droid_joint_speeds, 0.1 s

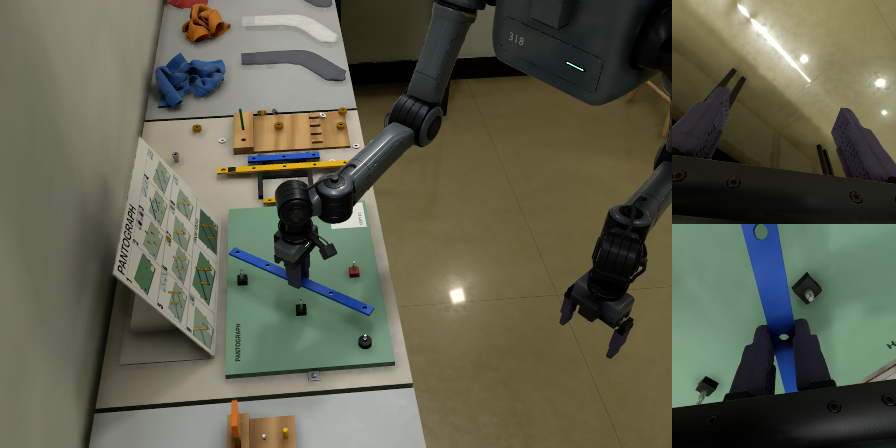R joints 22 -4 -11 68 43 -91 40, 541 -199 83, 0 0 -100, 95 33 0, 21. L joints -31 -3 9 130 14 -99 -23, 242 308 128, 0 0 -100, 0 100 0, 94. Torso joints 536. Base. Camera 1179 676 1220, -48 -56 -67, -76 65 0

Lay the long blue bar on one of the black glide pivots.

[0.19, -0.20, 0.09, -0.39, -0.02, 0.22, 0.19, 1.00, -0.02, 0.00, 0.00, 0.01, 0.00, 0.01, 0.00, 0.00, 0.000, 0.000, 0.000, 0.00]
